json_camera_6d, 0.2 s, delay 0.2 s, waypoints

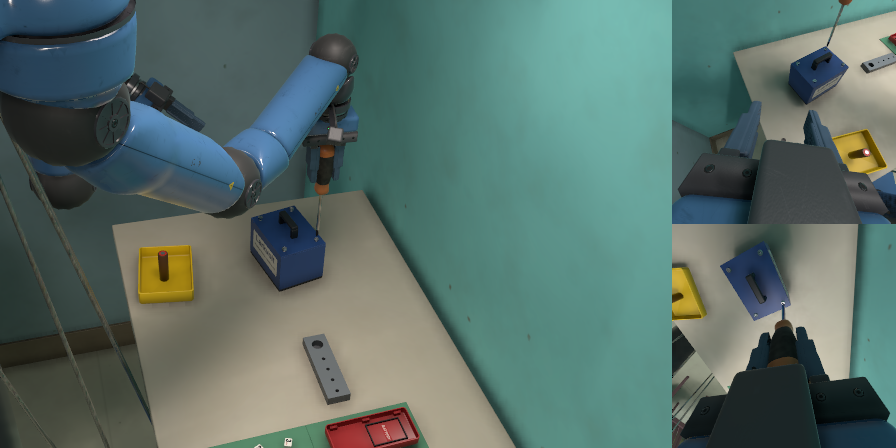R -22 -92 1423, -8 77 63, 95 -12 28, 30. L -277 -170 1547, 77 55 32, -20 68 -71, 55. Base. Camera 1076, 9 -77 -63
{"right": {"position": [-0.022, -0.092, 1.423], "rotation": [-0.292, -0.622, 0.726, 0.953, -0.122, 0.278], "gripper": 0.030}, "left": {"position": [-0.277, -0.170, 1.547], "rotation": [0.604, -0.482, -0.635, -0.197, 0.681, -0.705], "gripper": 0.055}, "base": [0.000, 0.000, 0.000]}

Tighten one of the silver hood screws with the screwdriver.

{"right": {"position": [-0.024, -0.090, 1.426], "rotation": [-0.951, -0.252, 0.181, 0.298, -0.581, 0.757], "gripper": 0.000}, "left": {"position": [-0.277, -0.170, 1.547], "rotation": [0.609, -0.481, -0.630, -0.192, 0.682, -0.706], "gripper": 0.054}, "base": [0.000, 0.000, 0.000]}
